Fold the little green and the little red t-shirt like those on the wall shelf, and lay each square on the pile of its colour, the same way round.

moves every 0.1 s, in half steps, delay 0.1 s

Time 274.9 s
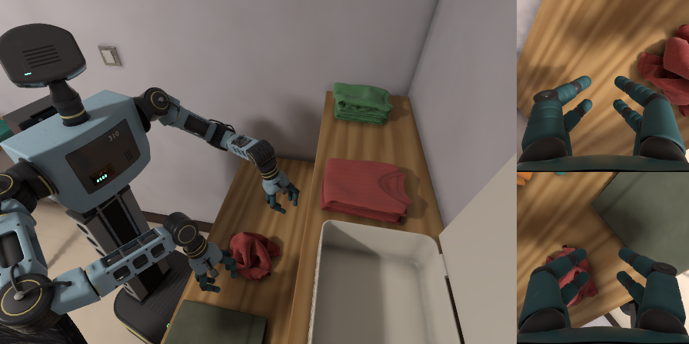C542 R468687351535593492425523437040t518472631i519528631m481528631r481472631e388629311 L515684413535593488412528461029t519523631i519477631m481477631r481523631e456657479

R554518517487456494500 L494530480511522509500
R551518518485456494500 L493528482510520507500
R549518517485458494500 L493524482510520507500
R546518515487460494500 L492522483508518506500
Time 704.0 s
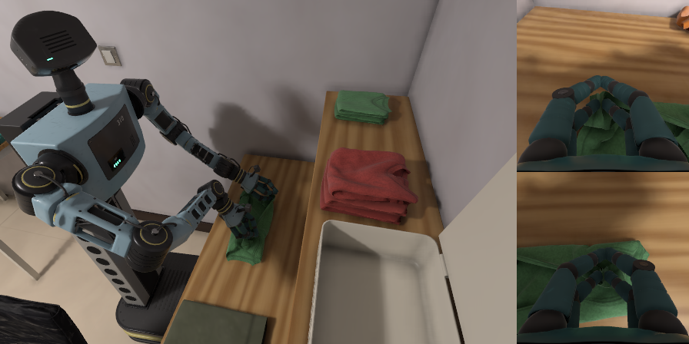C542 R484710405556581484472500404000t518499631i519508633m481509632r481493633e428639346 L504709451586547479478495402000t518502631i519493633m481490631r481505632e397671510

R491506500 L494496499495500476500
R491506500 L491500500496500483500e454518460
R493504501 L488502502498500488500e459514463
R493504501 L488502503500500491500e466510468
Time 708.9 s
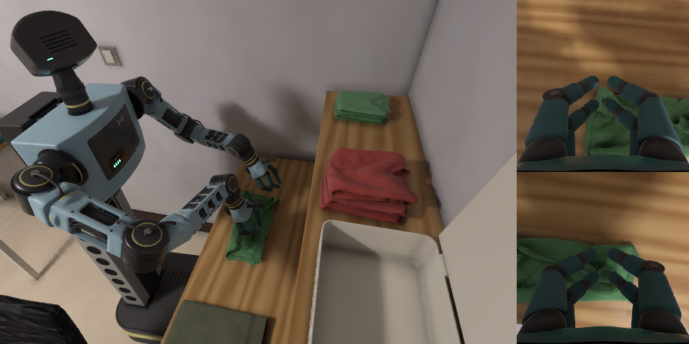C542 R489702402537593494484500401014t519484631i519515631m481515631r481485631e430632343 L510698451553584487479498402002t519510629i519491629m481492629r481508629e423664502

R519532502501504498500 L549522487507500529500t500494498i500510496m500511495r500488495
R513528501500504500500 L542528488506500527500t500505502i500495503m500496502r500504502
R508528501500504500500 L537536490507500525500t500505502i500492503m500494502r500507502
R504528500500504500500 L533540490506500522500m500494502
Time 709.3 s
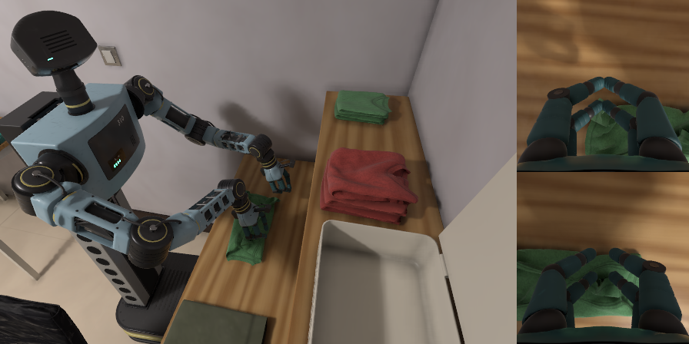C542 R493708403537593493482500402015t519484631i519516631m481516631r481484631e431634347 L519702448537592491479498402000t519509629i519494629m481492629r481507629e434659492

R504528500501504498500 L525544493506500522500
R504526502 L518546495505500519500i500498501
R503524499 L508548497505500518500
R500520500500502500500 L502548501504500515500m500500501
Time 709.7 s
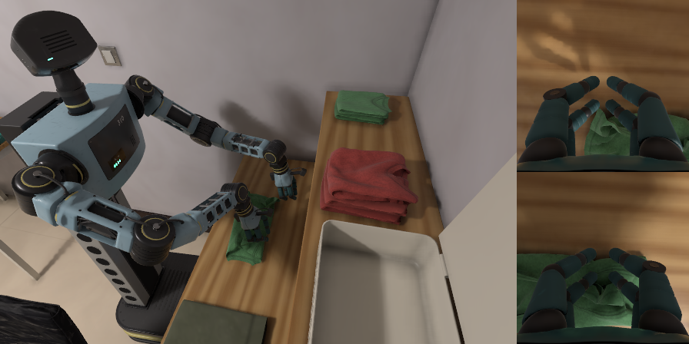C542 R494712403537593492480500402015t519484631i519516631m481516631r481484631e430637349 L523710447524597493479499402009t519512631i519488631m481488631r481512631e441653483

R493514501 L495542502504500511500
R488510503 L490534502503500508500
R481506505 L486520503
R476502505 L483506504
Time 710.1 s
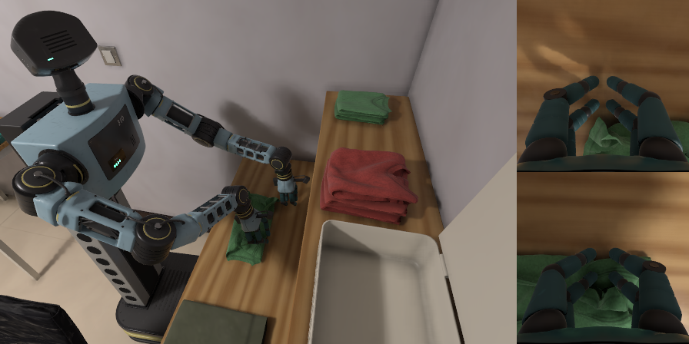C542 R493715403536593492479500402015t519484631i519516631m481516631r481484631e430638350 L523718447518598495479499402009t519512631i519487631m481488632r481512631e442651479

R473500506 L478496506
R473498508 L473492508
R472498510 L468492508
R470500509 L468492508
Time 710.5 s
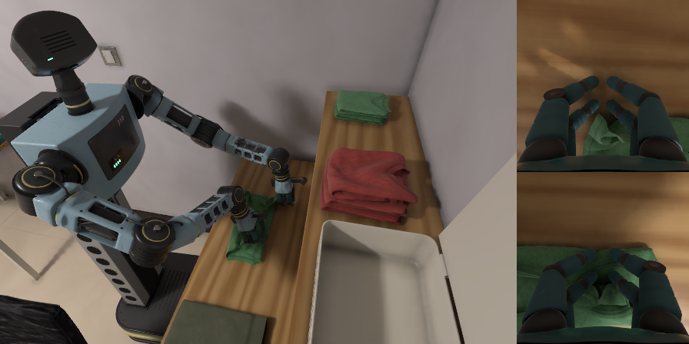C542 R489715404537593492479500402015t519484631i519516631m481516631r481484631e429638348 L519717448518598496479499402009t519512631i519487631m481488632r481512631e439655483

R468500508 L469490506
R468500508 L471488507
R468500508 L470488509501500498500
R470500509 L470488509499500497500e482514531
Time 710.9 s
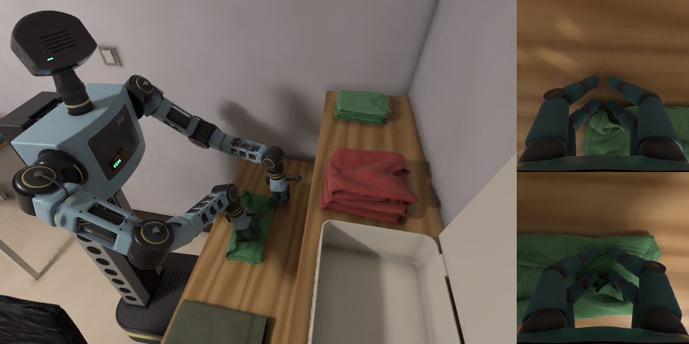C542 R484715406537593492479500402015t519484631i519516631m481516631r481484631e429639347 L514716449518598496479499402009t519512631i519487631m481488632r481512631e435658487

R470498509 L472490510499500497500
R472498510 L470492509497500497500
R473498508 L470496509498500495500
R475500507 L469498511
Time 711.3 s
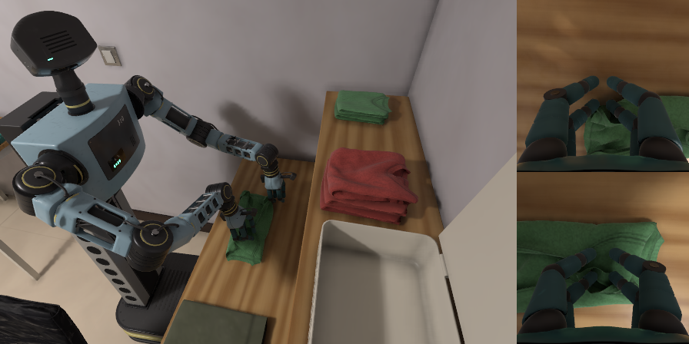C542 R480715408537593492479500402015t519484631i519516631m481516631r481484631e428639346 L510714451520598495479499402009t519512631i519487631m481488632r481512631e431661493

R478500506 L469500511500500496500
R481498505 L470502513500500496500
R483494504 L470502513498500495500
R486490503 L472504514498500495500
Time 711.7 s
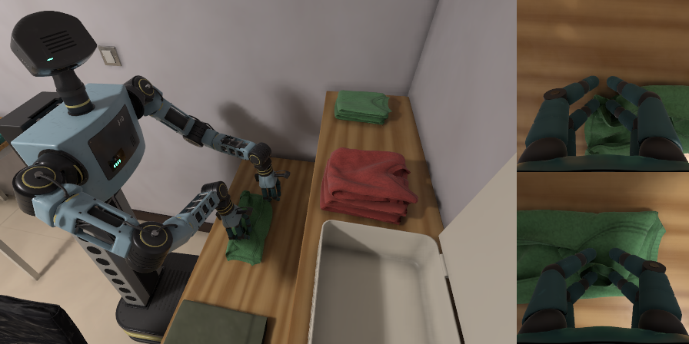C542 R476715409537593492479500402015t519484631i519516631m481516631r481484631e428640346 L505715453523597494479499402009t519512631i519487631m481488632r481512631e427664497

R488484502 L472504514499500493500
R491480500 L472502514499500493500
R493476497500498500500 L473500512497500492500
R495474491499496502500 L476500511497500492500
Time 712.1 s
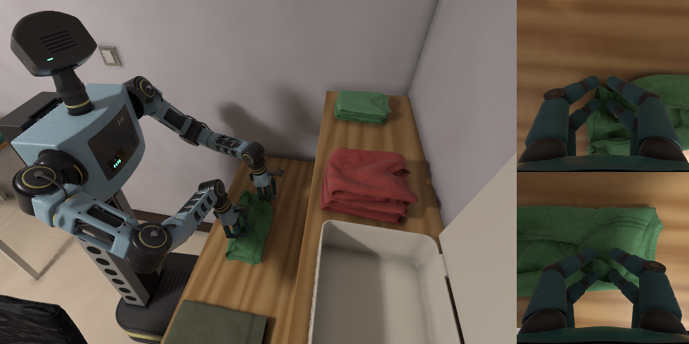C542 R475713409537593492479500402015t519484631i519516631m481516631r481484631e428639345 L501715455527596493479499402009t519512631i519487631m481488632r481512631e421666502

R497470481501494503500 L478496510498500490500
R499468473500492504500 L482488507498500490500
R500464465501490507500 L486480507498500488500
R498464460500486509500 L487474505498500488500
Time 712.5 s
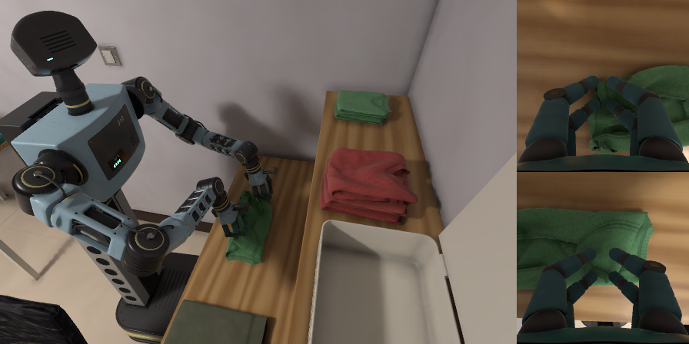C542 R474708406535593494483500402015t519484631i519516631m481516631r481484631e428636340 L498714457532594492479499402009t519512631i519487631m481488632r481512631e417666506

R498464455500484509500 L486468503497500486500
R497464453500484509500 L482458501496502483500
R497464453502484512500 L480450500495502481500
R498466455502486512500 L479442498496504479500e477492534
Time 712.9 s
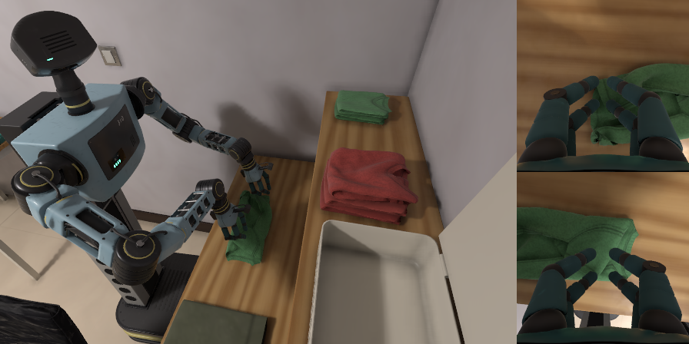C542 R474702399531595497491500400015t519484631i519516631m481516631r481484631e426631332 L495708458540591490478499402009t519512631i519487631m481488632r481512631e412666510

R498470460500486509500 L480440496496504479500
R498476464501488507500 L480442496498504480500
R498482471499490506500 L484452497498502484500
R498486480 L488464497498502488500
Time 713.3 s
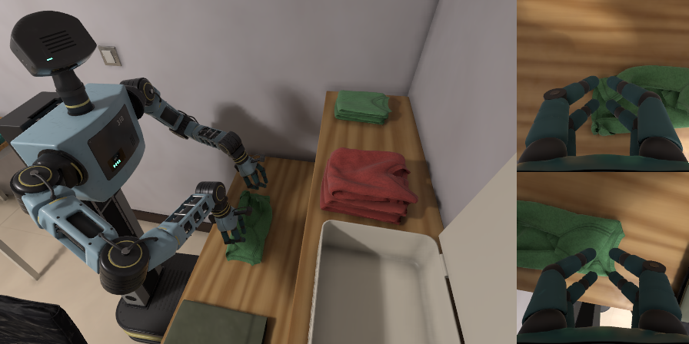C542 R474697392526597500499500400015t519484631i519516631m481516631r481484631e423628326 L492699457551585487476500403009t519512631i519487631m481488632r481512631e408665515

L492478499
L496490500
hold
hold
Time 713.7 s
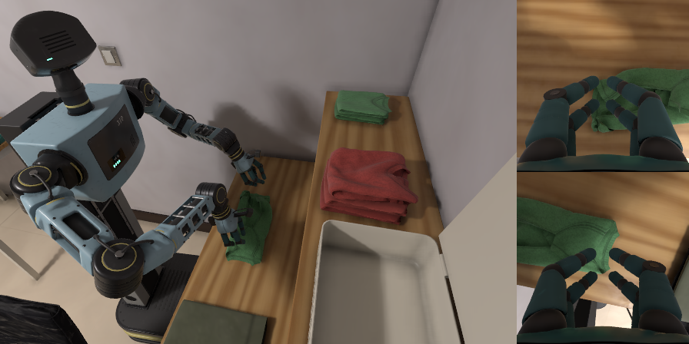C542 R474696390525597500501500400015t519484631i519516631m481516631r481484631e423627325 L492695457554583487476500403009t519512631i519487631m481488632r481512631e408665516

hold
R498500499500496500500t500488500i500512500m500512500r500487500 L498500499501502498500t500512501i500488500m500488500r500513501
R498500499500494500500t500476500i500524500m500524500r500476500 L496502500504504500500t500524501i500476500m500476500r500525501
R500502500500490500500t500473500i500527500m500527500r500473500 L495504502508508501500t500526500i500473499m500473499r500527500
R502504501500484500500 L493504501512514503500i500481499m500481499
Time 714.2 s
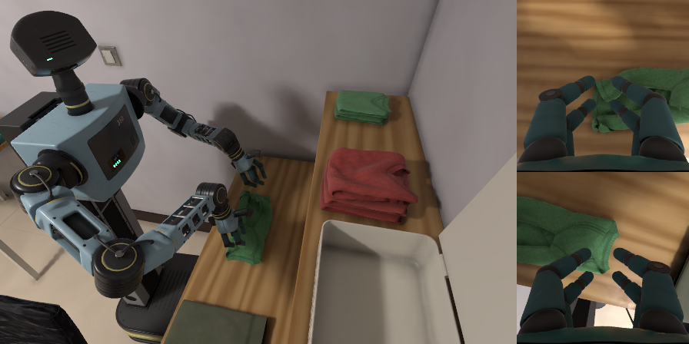C542 R474696390524597501503500400046t519468631i519530631m481530631r481470631e423627325 L491695457554583487474502403039t519529632i519473632m481473632r481527632e408665516

R503506503500478500500 L492506503515518505500
R505506504500474500500t500498500 L490508502519522506500
R507506505500470500500 L488508503523526508500
R507508505500466500500 L488508503525530509500
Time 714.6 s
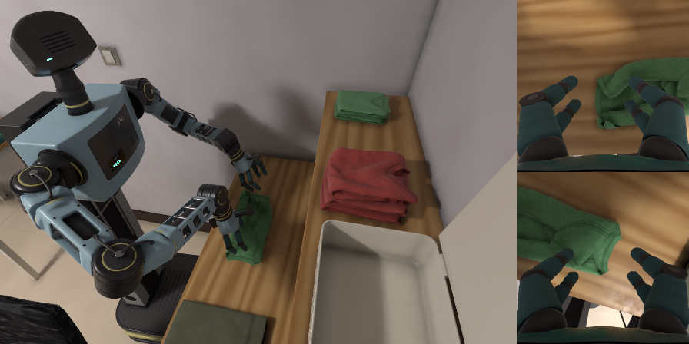C542 R475697391524597503516500401073t519455631i519544631m481544631r481456631e423627325 L490697457550586489464510407065t519541631i519460631m481460631r481541631e410663517

R508510506500462500500 L488510503526532509500
R507510505500462500500 L490512502528534510500
R507510505500460500500 L488514502528534512500
R507510505502460501500 L488512503528534512500
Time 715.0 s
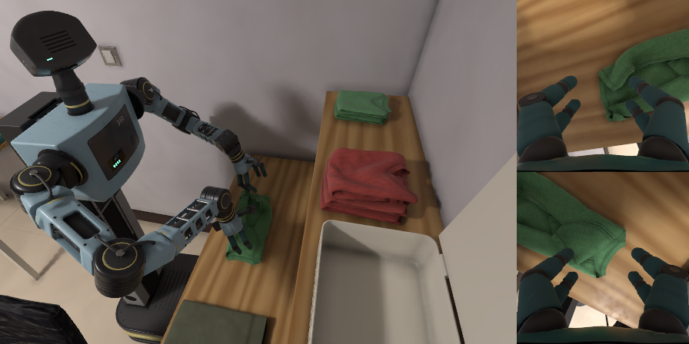C542 R476699392522597508537499407073t519455631i519545631m481545631r481455631e423627325 L488699458544590494447521418065t519541631i519459631m481459631r481541631e414661518

R507512505502460501500 L490512502526534511500
R505512504501462498500 L490512502525534513500
R502512505501464498500 L493512501520532513500
R502510505501466498500 L493510501519532512500
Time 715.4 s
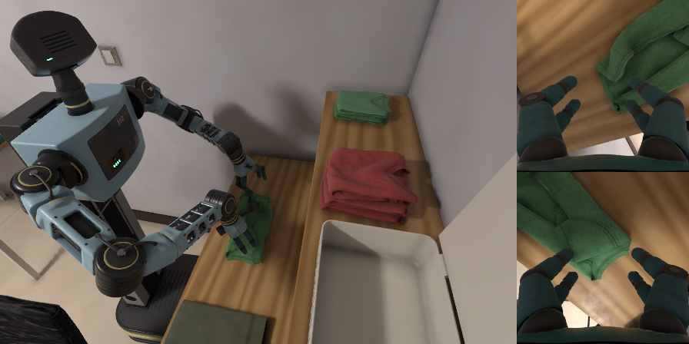C542 R478701393520597513557500418073t519455631i519545631m481545631r481455631e423627326 L487701459537593500430528434065t519541631i519459631m481459631r481541631e418660517

R502510505500468500500 L496510500516530513500
R502510505500468500500 L496512500515530515500
R500512504503468499500 L498512499517532516500e528488490
R500514504503466499500 L497514501516534518500
